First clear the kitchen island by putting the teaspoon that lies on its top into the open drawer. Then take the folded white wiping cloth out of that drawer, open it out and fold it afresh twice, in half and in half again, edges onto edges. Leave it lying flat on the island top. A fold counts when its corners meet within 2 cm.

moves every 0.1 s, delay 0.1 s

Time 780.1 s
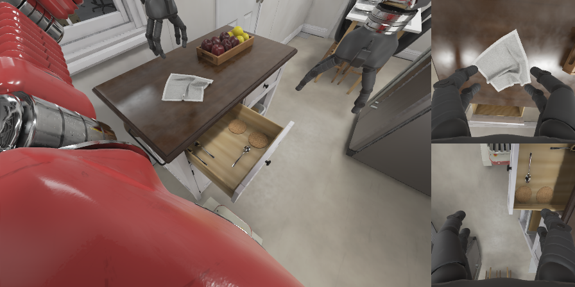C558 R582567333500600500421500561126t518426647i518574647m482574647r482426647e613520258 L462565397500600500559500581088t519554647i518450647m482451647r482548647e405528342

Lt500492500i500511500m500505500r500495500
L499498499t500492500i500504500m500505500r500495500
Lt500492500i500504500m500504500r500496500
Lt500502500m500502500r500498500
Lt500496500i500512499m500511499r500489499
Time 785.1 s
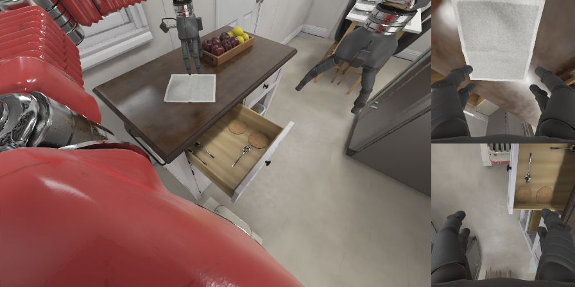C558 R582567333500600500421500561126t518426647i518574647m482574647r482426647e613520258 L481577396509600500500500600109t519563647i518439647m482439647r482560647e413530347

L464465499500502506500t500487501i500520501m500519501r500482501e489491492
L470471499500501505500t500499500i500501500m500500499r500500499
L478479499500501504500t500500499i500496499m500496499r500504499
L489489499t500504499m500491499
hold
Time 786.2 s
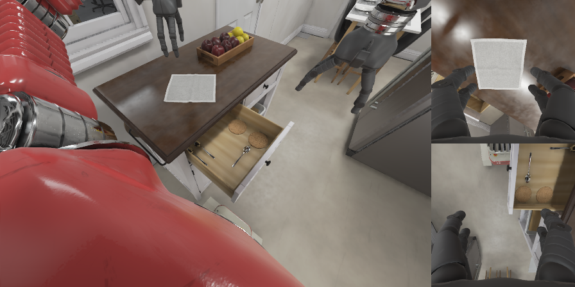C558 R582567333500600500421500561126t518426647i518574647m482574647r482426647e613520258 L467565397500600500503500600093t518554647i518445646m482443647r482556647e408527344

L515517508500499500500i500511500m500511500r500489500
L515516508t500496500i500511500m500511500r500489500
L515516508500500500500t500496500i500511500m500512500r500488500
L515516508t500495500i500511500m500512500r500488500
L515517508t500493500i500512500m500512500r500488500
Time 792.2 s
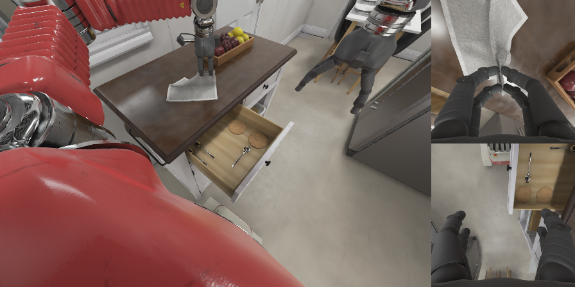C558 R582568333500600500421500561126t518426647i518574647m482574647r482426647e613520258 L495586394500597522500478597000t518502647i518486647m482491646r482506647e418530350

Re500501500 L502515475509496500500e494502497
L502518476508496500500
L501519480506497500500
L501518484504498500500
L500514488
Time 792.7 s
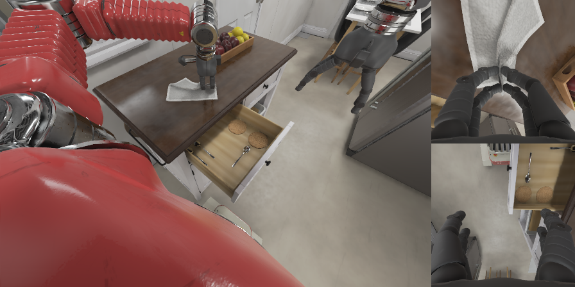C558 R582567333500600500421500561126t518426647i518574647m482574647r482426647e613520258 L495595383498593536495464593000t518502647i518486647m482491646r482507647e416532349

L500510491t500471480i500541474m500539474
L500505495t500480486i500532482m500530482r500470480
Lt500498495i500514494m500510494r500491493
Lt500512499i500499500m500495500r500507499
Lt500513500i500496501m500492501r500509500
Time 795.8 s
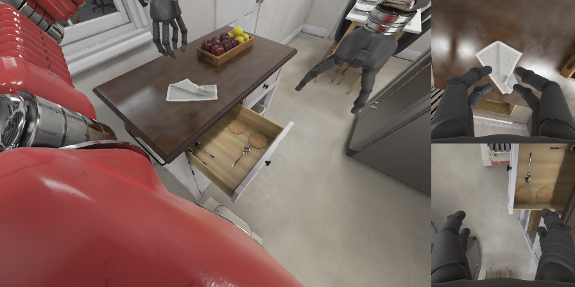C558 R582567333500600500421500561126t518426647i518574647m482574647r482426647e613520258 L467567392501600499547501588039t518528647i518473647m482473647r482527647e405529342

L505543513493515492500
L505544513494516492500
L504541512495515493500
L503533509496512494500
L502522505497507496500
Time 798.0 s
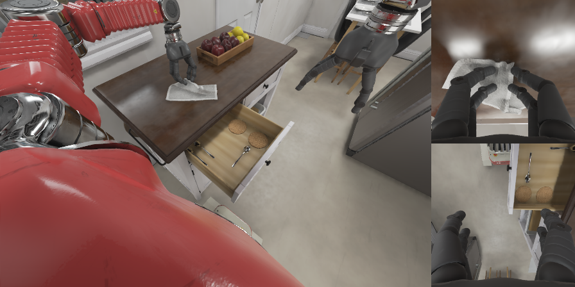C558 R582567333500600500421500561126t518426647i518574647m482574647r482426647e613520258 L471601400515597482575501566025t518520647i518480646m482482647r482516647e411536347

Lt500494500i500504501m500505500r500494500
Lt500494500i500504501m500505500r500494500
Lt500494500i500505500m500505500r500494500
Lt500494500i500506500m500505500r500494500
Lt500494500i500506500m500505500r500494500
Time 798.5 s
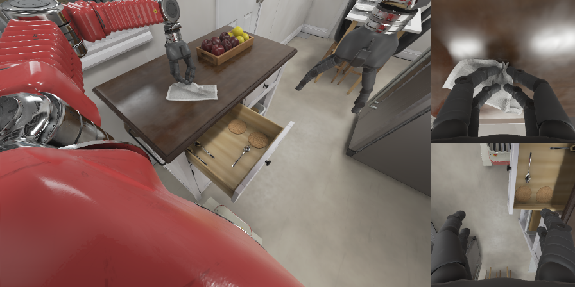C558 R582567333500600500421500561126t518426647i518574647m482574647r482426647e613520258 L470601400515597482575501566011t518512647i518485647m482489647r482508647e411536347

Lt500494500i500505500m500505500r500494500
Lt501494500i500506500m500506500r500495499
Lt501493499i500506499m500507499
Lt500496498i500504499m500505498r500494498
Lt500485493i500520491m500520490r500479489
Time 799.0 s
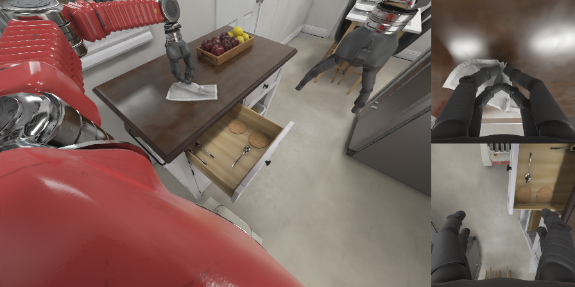C558 R582567333500600500421500561126t518426647i518574647m482574647r482426647e613520258 L471601400515597482575501566003t518507649i518488648m482492649r482505649e411536347

Lt500475485i500534480m500534478r500465477
L499501498t500468479i500542470m500542468r500457466
L498494496501497499500
L496485493503493498500i500542471r500459467
L494477488505487498500t500472482i500539475m500539473r500461471
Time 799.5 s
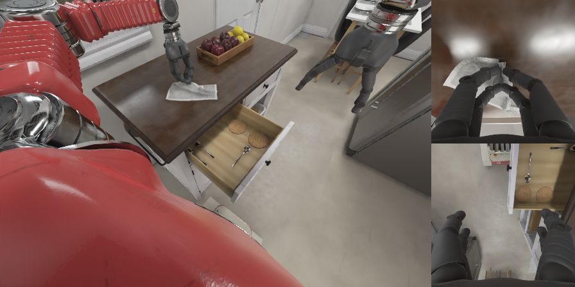C558 R582567333500600500421500561126t518426647i518574647m482574647r482426647e613519258 L470599399516597483573500569000t518505647i518489647m482494647r482503648e410536346

L492473484507482497500t500477487i500531482m500531481r500469479
L491476481509478496500t500484492i500523489m500522488r500477487
L491481480510476495500
L492486482509479496500m500523488
L493490485507483497500
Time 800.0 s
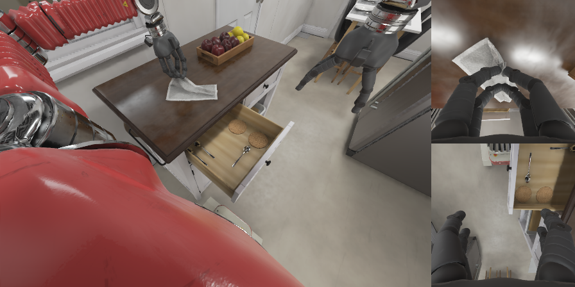C558 R582567333500600500421500561126t518426647i518574647m482574647r482426647e613519258 L466588391524597507542483589001t518506648i518489647m482493648r482503648e393536333

L496495491504490498500
hold
hold
hold
hold
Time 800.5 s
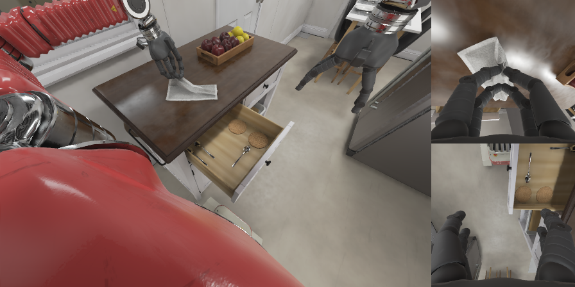C558 R582567333500600500421500561126t518426647i518574647m482574647r482426647e613519258 L465586388525596515530478593001t518506648i518489647m482493648r482503648e387538326

hold
hold
L496503493503492498500
L493508486507484497500
Re500500501 L491511482509481497500e482509474
L491513482508481496500e484510474
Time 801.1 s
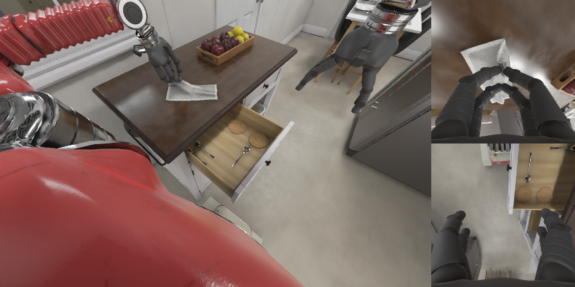C558 R582567333500600500421500561126t518426647i518574647m482574647r482426647e613520258 L463589385525594525515471594001t517506648i518489647m482493648r482503648e384539322

L492516484506485497500
L493518485504490498500
L494515488502495499500t501483491
L496510491i500522489m500523488r500478487
L498505495500500500500t501489494i500516493m500516492r500485491
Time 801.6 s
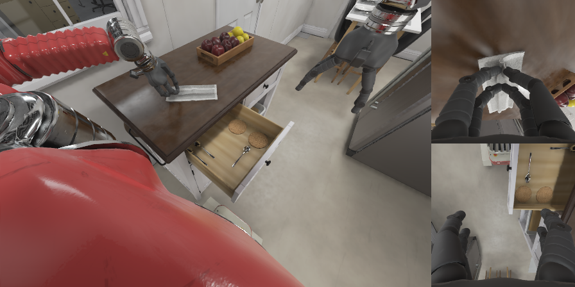C558 R582567333500600500421500561126t518426647i518574647m482574647r482426647e613520258 L459598377522590538494463593001t517506648i518489647m482493648r482503648e378542311

Lt501501497i500504497m500502496r500501496
Lt501509499i500496500m500492499r500511499
Lt501509499i500494500m500491500r500511499
Lt501508500i500493501m500492501
Lt500503500i500496500
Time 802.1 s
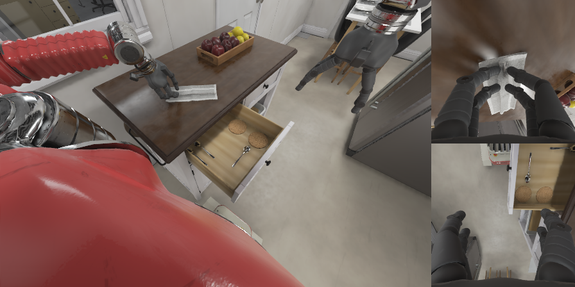C558 R582567333500600500421500561126t518426647i518574647m482574647r482426647e613520258 L459599377522590538494463593014t518515646i518486647m482487647r482513646e377542310

Li500499500
Lt500499500
hold
L499498500499500500500
L499490500494500500500
L500482500488500499500t500502500i500498500m500498500r500502500
L502477500486500500500t500505500i500495500m500494500r500506500
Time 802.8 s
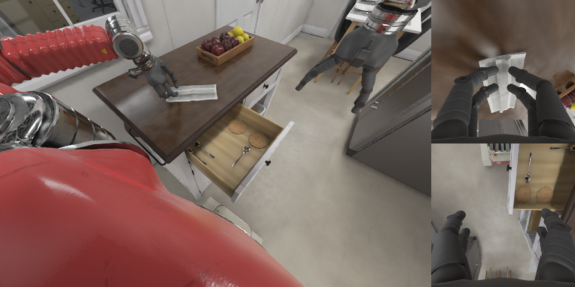C558 R582567333500600500421500561126t518426647i518574647m482574647r482426647e613520258 L459596377522592532494468595017t519516646i518484647m482484647r482516646e378542311

L504474501486500501500t500508500i500491500m500491500r500509500
L509466503488499505500i500493500
L515458505490499509500
L519454506491499511500
L520453506491499512500
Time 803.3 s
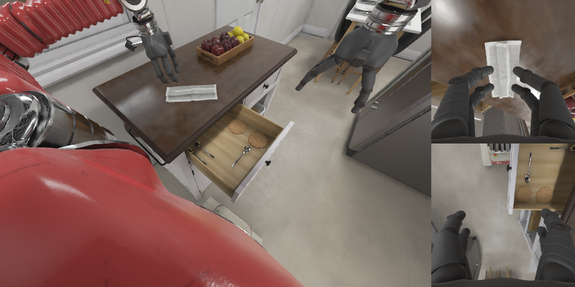C558 R582567333500600500421500561126t518426647i518574647m482574647r482426647e613520258 L464579378513599510495490599033t519524647i518475647m482475647r482524646e387538325

L516461505493499510500
L511472503495499507500e527485521
L505485501497500504500
hold
L499499499
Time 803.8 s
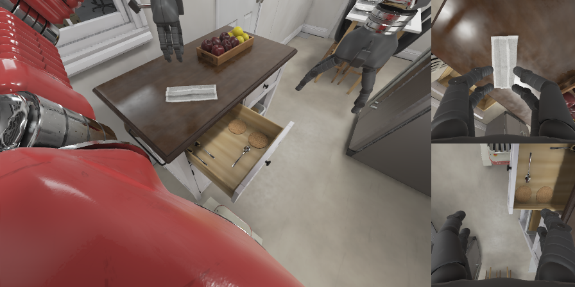C558 R582567333500600500421500561126t518426647i518574647m482574647r482426647e613520258 L470564380500600500494500600034t519525647i518475647m482475647r482525646e402530340

hold
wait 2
L501509503499499500500t500497500i500504500m500504500r500497500
L503519506497499500500t500495500i500505500m500505500r500496500
L505524507497499499500t500495500i500505500m500505500r500496500
L505524506497500499500t500495500i500505500m500505500r500496500
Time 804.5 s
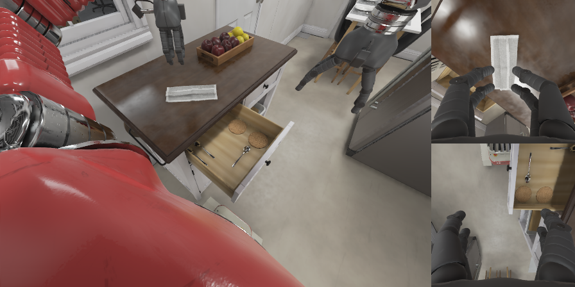C558 R582567333500600500421500561126t518426647i518574647m482574647r482426647e613520258 L470568381500600498493502600028t519522647i518478647m482478647r482523646e403531341

L504523506497500500500t500495500i500505500m500505500r500496500
L504523506497499500500t500495500i500505500m500505500r500496500
L505523507497499499500t500495500i500506500m500506500r500496500
L505523507497500499500t500495500i500506500m500506500r500496500
L505524506497500500500t500495500i500506500m500506500r500496500
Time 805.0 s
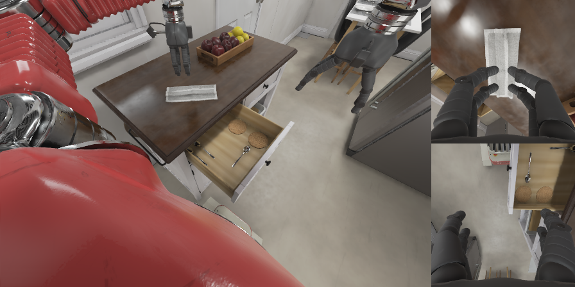C558 R582567333500600500421500561126t518426647i518574647m482574647r482426647e613520258 L473582385501600491492509599013t519514646i518485647m482485647r482517646e406533343

L504523506497499500500t500495500i500506500m500506500r500496500
L504522506497499500500t500495500i500506500m500506500r500496500
L503521505t500495500i500506499m500506499r500495500e507501505
L501516502499500499500r500495500
L501512500i500503499m500502500r500495500
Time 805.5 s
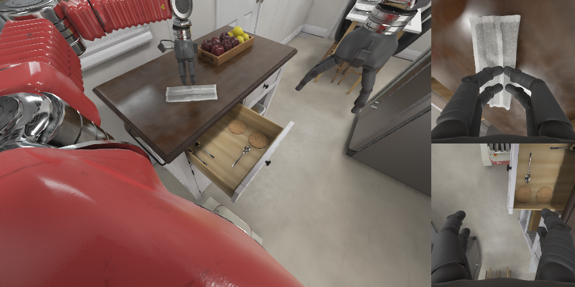C558 R582567333500600500421500561126t518426647i518574647m482574647r482426647e613520258 L476595388501599485492515599000t519507647i518493647m482494647r482511646e411535346

L500511500r500495500
L499510500t500497499i500504499m500502499r500498499
L499506499t500495498i500508497m500506497r500495497
Lt500485493i500521489m500520489r500482490
Lt500476486i500533478m500532479r500469480
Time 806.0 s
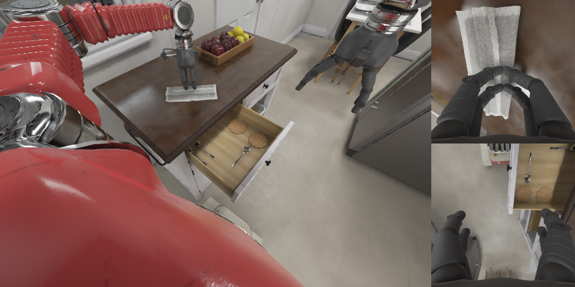C558 R582567333500600500421500561126t518426647i518574647m482574647r482426647e613520258 L476601389501599485492515598000t519505647i518494647m482495646r482507646e411536347

Lt500472481i500540470m500538472r500463474
Lm500537472
hold
L500499498501500500500t500476484i500536474m500533476r500467477
L500499495503500500500t500489493i500520488m500517489r500482490
L500499493504500500500t500500499i500504497m500501499r500496499
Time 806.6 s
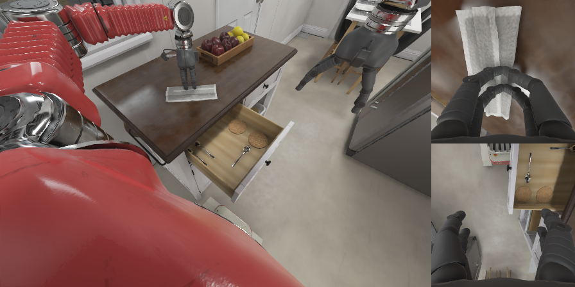C558 R582567333500600500421500561126t518426647i518574647m482574647r482426647e613520258 L476601388501599486492514599000t519503646i518494647m482497646r482506645e411536347

L500499493504500500500t500508501i500493500m500491501r500506501
L500499494503500501500t500505500i500496500m500494501r500503501
L500499495502500501500t500508501i500493501m500492501r500507501
L500499495502500500500t500505501i500496501r500504501
L500499495502500500500t499507500i500494500m500492500r500508500
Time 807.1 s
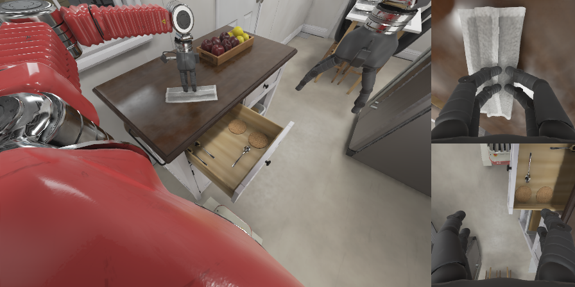C558 R582567333500600500421500561126t518426647i518574647m482574647r482426647e613520258 L476601385500600492492508599007t519512646i518489646m482489647r482511646e408536345

L500499495i500496500r500506500
L500499495501500500500t500508500i500493500m500493500r500509500
L500499495t500505500i500496500m500498500r500506500
L500499495501500500500t500507500i500495500m500496500r500508500
L500499495t500506500i500496500r500507500
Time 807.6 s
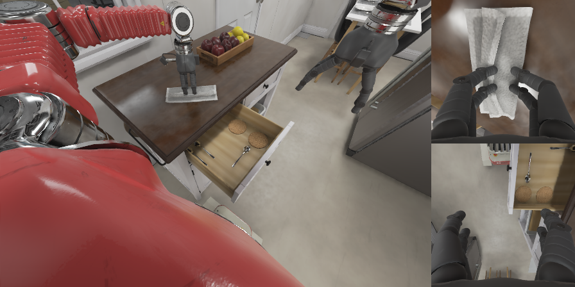C558 R582567333500600500421500561126t518426647i518574647m482574647r482426647e613520258 L477601383500600495492505599023t518521646i518482646m482481646r482520646e407536344

L500499495501500500500t500509500i500493500m500494500r500510500
L500499495
L500499495t500508500i500493500m500493500r500509500
L499499496t500506500i500494500m500494500r500507500
L500499496t500508500i500492500m500492500r500509500
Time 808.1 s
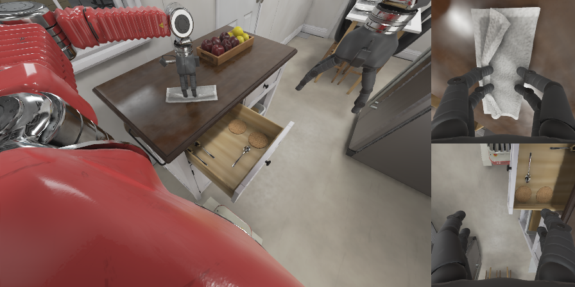C558 R582567333500600500421500561126t518426647i518574647m482574647r482426647e613520258 L477601381500600496492504600042t518532646i518474646m482474646r482531646e405536343

L500499495501500500500r500508500
L500499495t501508500i500492500m500492500r500510500
L499499496t501510500i500491500m500491500r500512500
Li500487500m500489500r500514500
L500494499t500507500i500483500m500487500r500515499
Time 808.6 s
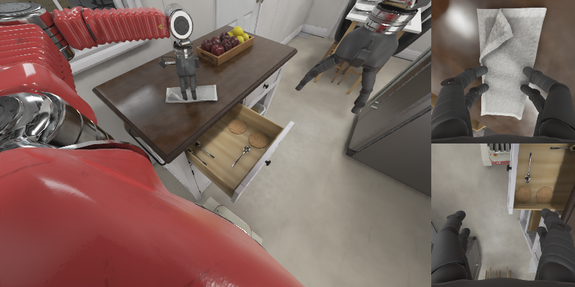C558 R582567333500600500421500561126t518426647i518574647m482574647r482426647e613520258 L477601379500600497492503600063t519543646i518464646m482464646r482544646e404536342

L500483499t499506500i500483500m500486500r500514499
L501475499500505500500t499495500i500507500m500507500r500494500
L501473499500514500500t500489500i500512500m500512500r500486501
L501474499500523500500t500487500r500485501
L502474498500529500500t500489500i500508500m500509500r500489501
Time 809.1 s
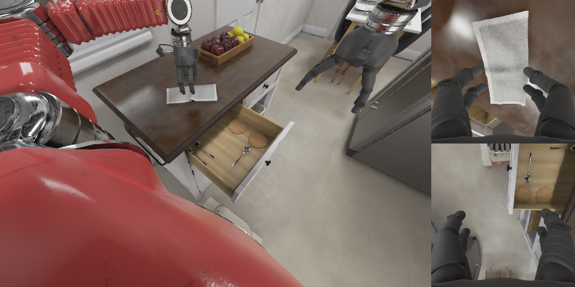C558 R582567333500600500421500561126t518426647i518574647m482574647r482426647e613520258 L477591379500600497507503600065t518540646i518460647m482462647r482545646e405535342

L502475498501530499500t500490500i500509500m500509500r500490500
L502475498501531499500t500490500i500511500m500505500r500489500
L502475497501532500500t500496500i500505500m500505500r500488500e504492501
L503476497500531500500t500496500i500505500m500505500r500495500e504492502
L503475498500531500500i500504500m500504500r500495500e504493502
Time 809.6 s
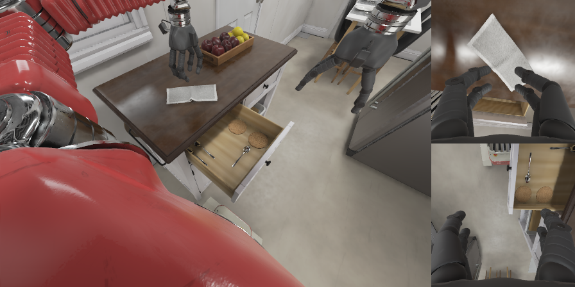C558 R582567333500600500421500561126t518426647i518574647m482574647r482426647e613520258 L479578378499600499561502579040t518527646i518471647m482472647r482529647e406532343

L502475498500532499500t500494499i500509498m500508498r500492498
L502475498501532499500t500484495i500524492m500523492r500476492
L502475498501531500500t500501500i500500501m500499500r500499500
L502476498500530500500t500506502
L502478498500527500500i500488504m500488504r500511504
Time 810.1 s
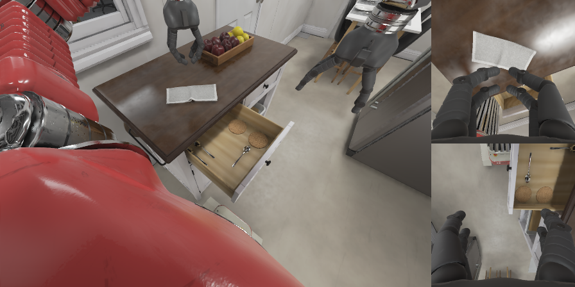C558 R582567333500600500421500561126t518426647i518574647m482574647r482426647e613520258 L480565377499600500595501531020t518519645i518483645m482483644r482517644e408529345

L501485498501519500500
Li500498500
L500498499500502500500
hold
hold
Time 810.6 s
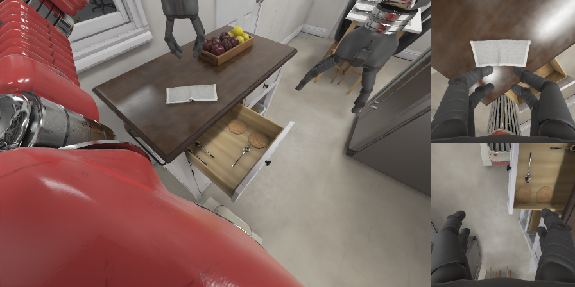C558 R582567333500600500421500561126t518426647i518574647m482574647r482426647e613520258 L481560377500600500600500508034t518525647i518475647m482475647r482524647e410527345

L506511501500500500500
L513524503500501500500
L518534505500502501500e510502506
L521538506500502501500e513504508
L523540506500502500500
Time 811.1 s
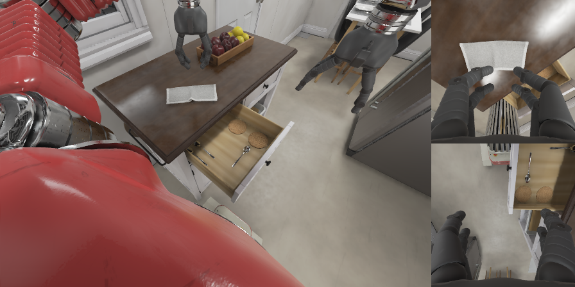C558 R582567333500600500421500561126t518426647i518574647m482574647r482426647e613520258 L487572378498600500600502506034t518525647i518475647m482475647r482524647e413528347

L522541506500502500500
L521538506501502500500
L520536505501502500500
L515528503500502500500
L508520501
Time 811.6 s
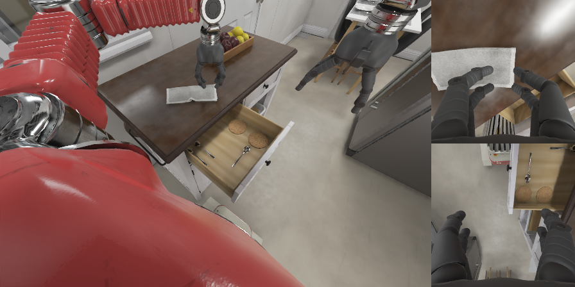C558 R582567333500600500421500561126t518426647i518574647m482574647r482426647e613520258 L499594382497600500600503502034t518525647i518475647m482475647r482524647e423534353

L503513500
L500510500501500500500
L500509500
L500508499
L500505499
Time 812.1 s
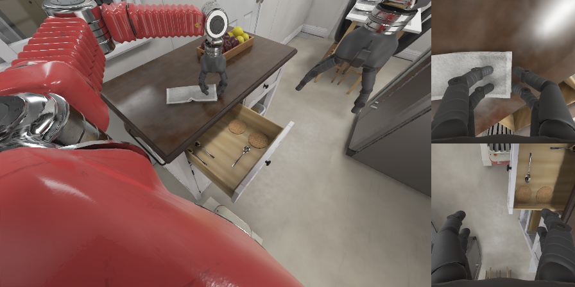C558 R582567333500600500421500561126t518426647i518574647m482574647r482426647e613520258 L501601382497600500600503502034t518525647i518475647m482475647r482524647e426536354

hold
L499501499
hold
Lt500498500i500502500m500501500r500498500
Lt500495500i500505500m500505500r500495500
Lt500495500
Lt500495500i500505500r500495500
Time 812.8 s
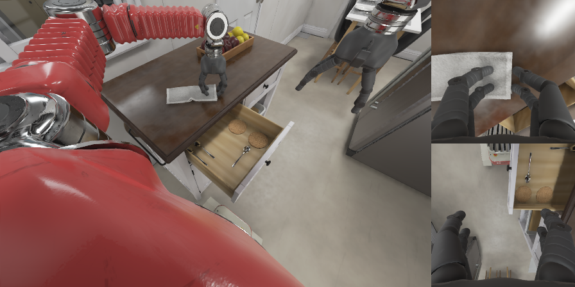C558 R582567333500600500421500561126t518426647i518574647m482574647r482426647e613520258 L501602383497600500600503502031t518523647i518476647m482476646r482523647e426537354

Lt500495500i500505500m500504500r500495500
Lt500495500i500505500m500504500r500495500
Lt500495500i500505500m500504500r500495500
Lt500495500i500505500m500504500r500495500
Lt500495500i500505500m500504500r500495500
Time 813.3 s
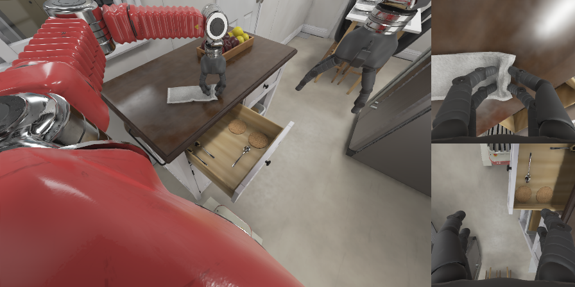C558 R582567333500600500421500561126t518426647i518574647m482574647r482426647e613520258 L501602382497600500600503502017t518515647i518482646m482482646r482516647e426537354

Lt500495500m500504501r500495500
Lt500495500i500504501m500504501r500494500
Lt500495500i500504500m500504500r500494500
Lt500495500i500505500m500505500r500494500
Lt500494500i500506500m500506500r500493499
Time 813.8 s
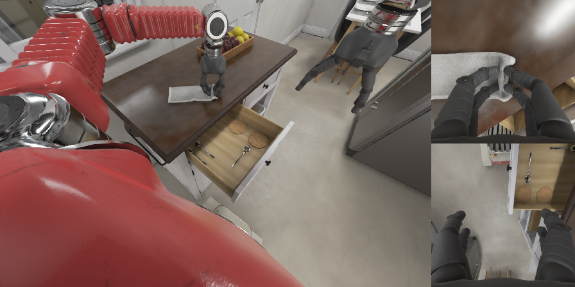C558 R582567333500600500421500561126t518426647i518574647m482574647r482426647e613520258 L501602383497600500600503502005t518507647i518487647m482486647r482509647e426537354

Lt500494500i500501500r500492499
Lt500493497i500509497m500508497r500490496
Lt500481489i500526487m500525487r500473485
Lt500472482i500540475m500539476r500461472
L499500499t500470479i500544470m500541472r500458467
L496493499500500498500i500544471m500541473r500458468
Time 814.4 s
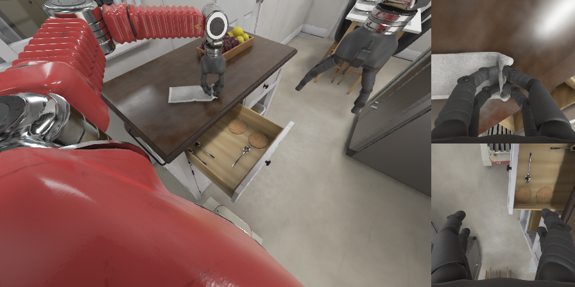C558 R582567333500600500421500561126t518426647i518574647m482574647r482426647e613520258 L501602383497600500600503502001t518503647i518487647m482489646r482505648e426537354

L491484499500499497500e485493494
L485475498500499495500m500540473
L480472497500498493500
L471472497501497491500
L464471497501497489500t500470480
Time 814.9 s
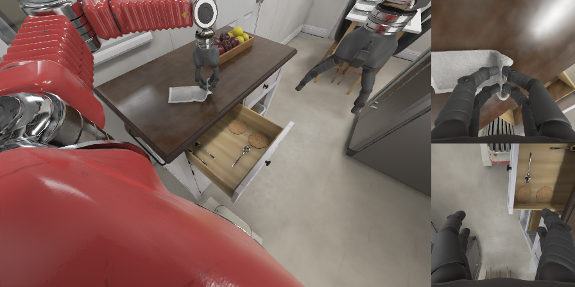C558 R582567333500600500421500561126t518426647i518574647m482574647r482426647e613520258 L495593382504600501600496503000t518503647i518487647m482489646r482505648e417535350

L465477497500497489500
L471484497500498490500
L483491498500499495500
L495497499500499499500
L500499500
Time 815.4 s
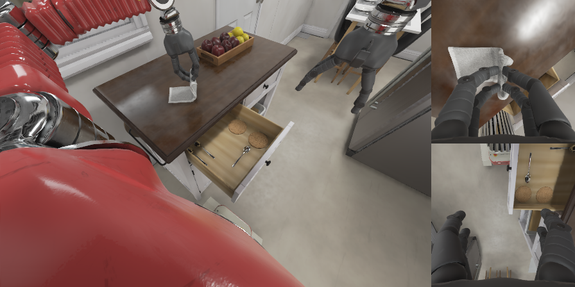C558 R582567333500600500421500561126t518426647i518574647m482574647r482426647e613520258 L480583381522598503597478508000t518503647i518487647m482489646r482506648e398535337

hold
hold
hold
L488505499500500496500
L476512498500500492500
